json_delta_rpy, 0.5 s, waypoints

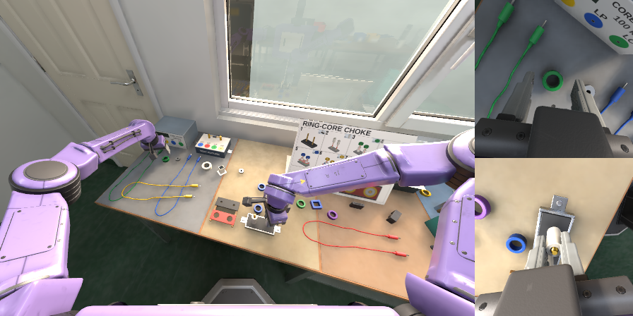R 356 -117 819, 0 -1 -100, -99 -14 1, 21. L 709 390 814, 34 6 -94, 17 -99 0, 53. Base. Head 0 47. Camera 130 0 1392, 68 0 -73, 0 -100 0

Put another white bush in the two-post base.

{"right": {"position": {"x": 0.2, "y": 0.1, "z": -14.0}, "rotation": {"roll": 0.0, "pitch": -0.1, "yaw": 0.0}, "grip": 0.17}, "left": {"position": {"x": 0.1, "y": 0.0, "z": 0.3}}, "head": {"pan": 0.1, "tilt": 0.0}}
